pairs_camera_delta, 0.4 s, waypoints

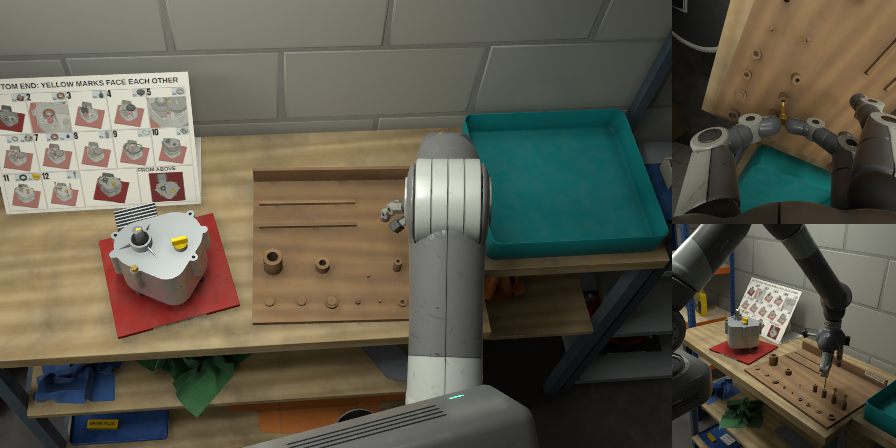R 178 37 1564, -4 54 84, -53 -72 44, 4, tips 0 -16 158, 30 94 176, 0 11 160, -30 94 176. Base. Camera 1441, 4 -54 -84

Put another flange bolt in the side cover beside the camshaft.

position x=-8 y=-9 z=-12 rotation rx=-0.3 ry=-0.2 rz=-0.5 grip=-4 thumb thumb_x=+0 thumb_y=+5 thumb_z=-2 index index_x=+0 index_y=+0 index_z=+0 middle middle_x=+0 middle_y=-7 middle_z=-4 ring ring_x=+0 ring_y=+0 ring_z=+0
